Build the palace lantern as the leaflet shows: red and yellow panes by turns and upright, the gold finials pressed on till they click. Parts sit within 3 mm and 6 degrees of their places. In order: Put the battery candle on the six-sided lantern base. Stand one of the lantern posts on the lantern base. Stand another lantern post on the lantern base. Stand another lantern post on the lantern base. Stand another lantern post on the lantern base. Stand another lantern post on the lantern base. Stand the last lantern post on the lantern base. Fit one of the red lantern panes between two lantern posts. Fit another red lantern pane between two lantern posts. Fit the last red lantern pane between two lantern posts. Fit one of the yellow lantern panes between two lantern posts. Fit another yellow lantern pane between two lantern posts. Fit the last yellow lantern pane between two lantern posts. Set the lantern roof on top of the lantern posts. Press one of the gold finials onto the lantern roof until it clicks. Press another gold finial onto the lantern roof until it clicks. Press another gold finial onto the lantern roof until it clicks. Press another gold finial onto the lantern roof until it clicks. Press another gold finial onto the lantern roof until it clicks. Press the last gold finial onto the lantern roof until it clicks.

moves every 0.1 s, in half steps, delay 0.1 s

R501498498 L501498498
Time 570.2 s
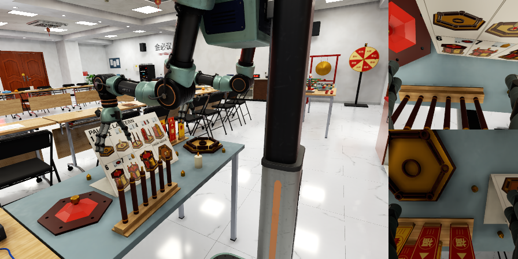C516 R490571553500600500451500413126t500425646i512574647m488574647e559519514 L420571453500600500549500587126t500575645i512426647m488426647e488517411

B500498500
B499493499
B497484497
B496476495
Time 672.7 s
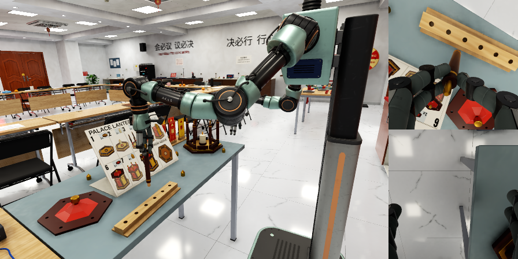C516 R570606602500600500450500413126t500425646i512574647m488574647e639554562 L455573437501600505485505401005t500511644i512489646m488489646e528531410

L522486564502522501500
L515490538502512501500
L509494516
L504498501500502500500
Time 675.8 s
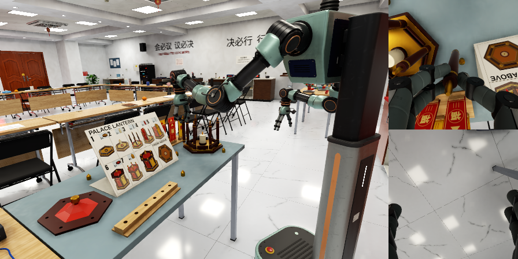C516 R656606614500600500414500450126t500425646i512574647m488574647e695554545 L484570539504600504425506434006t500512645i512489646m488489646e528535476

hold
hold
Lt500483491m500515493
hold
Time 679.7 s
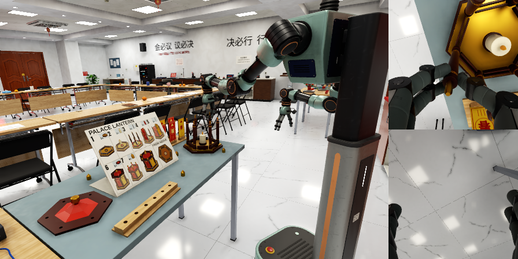C516 R656606614500600500414500450126t500425646i512574647m488574647e695554545 L524578595505600505425507434006t500512644i512489646m488489646e557525520

L500518496
L501520496
L501514498
hold
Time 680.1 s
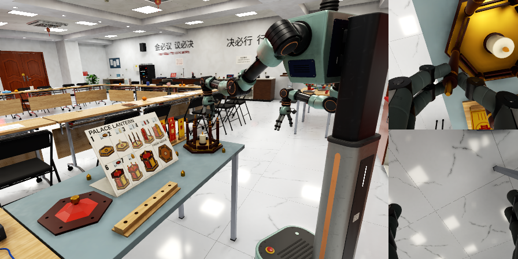C516 R656606614500600500414500450126t500425646i512574647m488574647e695554545 L524582594505600505425507434006t500512644i512489646m488489646e557525520

L501498498500500500500
hold
Lt500483491i500515493m500515493
Lt500492496i500507497m500507497
L499496497t500501500i500499500m500499500
Lt500502500i500498500m500498500
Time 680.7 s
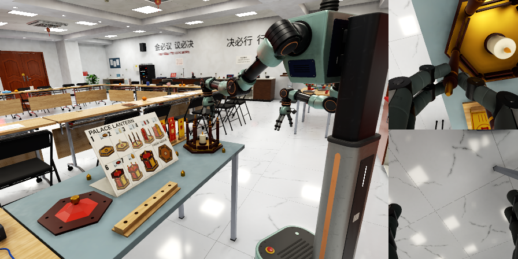C516 R656606614500600500414500450126t500425646i512574647m488574647e695554545 L524583594505600505425507434007t500513644i512489646m488489646e557525520

Lt500502500i500497500m500497500
L501496496t500503500i500497500m500497500
Lt500509500i500491500m500491500
L501480496t500509500i500491500m500491500
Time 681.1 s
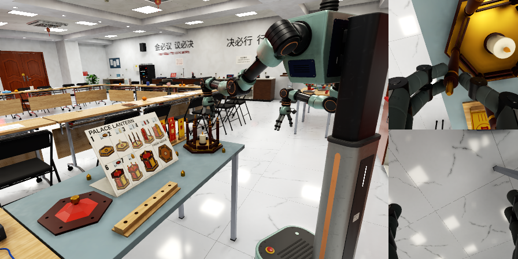C516 R656606614500600500414500450126t500425646i512574647m488574647e695554545 L524583594505600505425507434013t500515645i512486646m488486646e557525520

L501458498
L501442498t500503501
L501440496
L491452486501494498500
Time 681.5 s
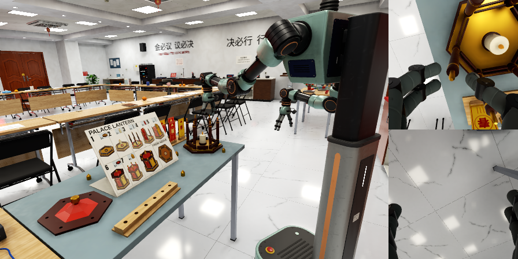C516 R656606614500600500414500450126t500425646i512574647m488574647e695554545 L524574594505600505425507434030t500524645i512477646m488477646e557525520

L476470473501486498500
L456484453501476498500
L443492437501468496500
L433496424501462496500
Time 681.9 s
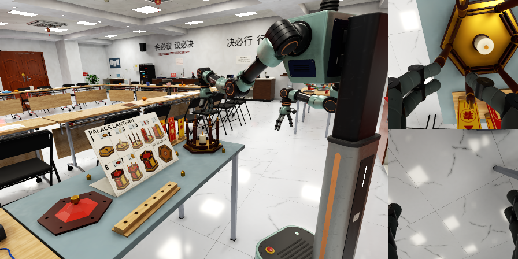C516 R656606614500600500414500450126t500425646i512574647m488574647e695554545 L519569590505600506432508427031t500524646i512477646m488477646e554527518

L431498419501460496500
L432500416501460498500
L436500417503460499500
L436500415503460499500
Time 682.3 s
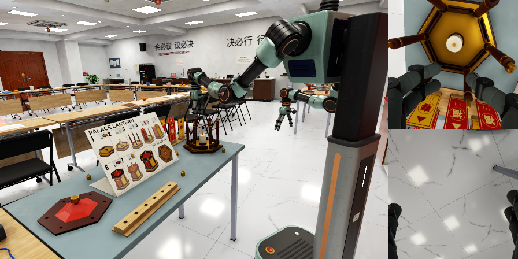C516 R656606614500600500414500450126t500425646i512574647m488574647e695554545 L506569574505599509454510412031t500524646i512477646m488477646e545533505

L436498411502460501500
L439496408500462500500
L444492407498462499500
L445490404498460499500
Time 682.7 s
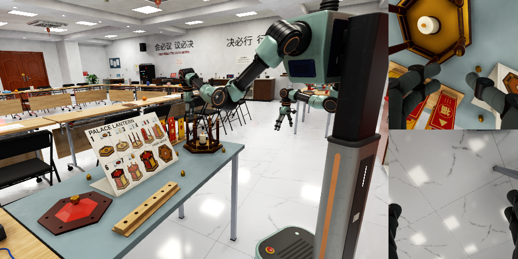C516 R656606614500600500414500450126t500425646i512574647m488574647e695554545 L491568554502599511484511402031t500524646i512477646m488477646e536536489

L447488404498460499500
L448488402498460499500
L450486403498462499500
L452486404498462499500
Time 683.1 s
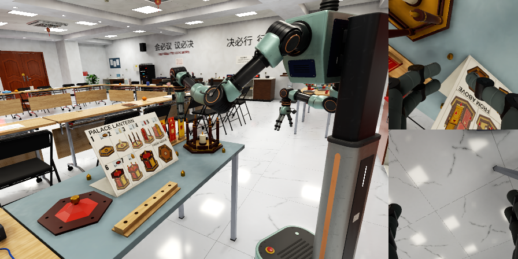C516 R656606614500600500414500450126t500425646i512574647m488574647e695554545 L480566535500599510512510401031t500524646i512477646m488477646e526534470

L452484404498460499500
L454484409498460499500
L454482409498460499500
L458484415497462501500
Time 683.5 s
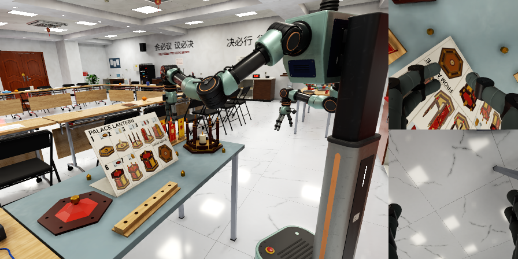C516 R656606614500600500414500450126t500425646i512574647m488574647e695554545 L470564515498600509539509408031t500524646i512477646m488477646e518524450

L459482418496464500500
L467484429496468500500
L477488448498476499500
L490492470500486500500
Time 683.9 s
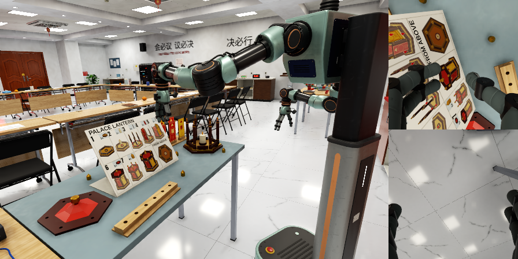C516 R656606614500600500414500450126t500425646i512574647m488574647e695554545 L462561500496600505560507420031t500524646i512477646m488477646e514510435

hold
hold
L503498499
hold
B503500494
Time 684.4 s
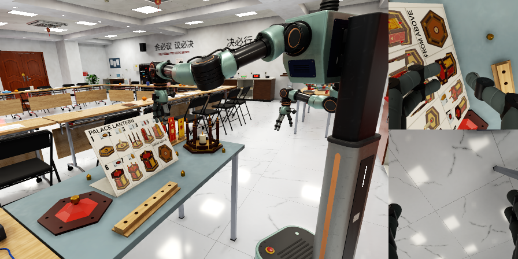C516 R656606614500600500414500450126t500425646i512574647m488574647e695554545 L461560498496600505563507423031t500524646i512477646m488477646e513506432

B509501480
B517501463
B525501447
B530501435
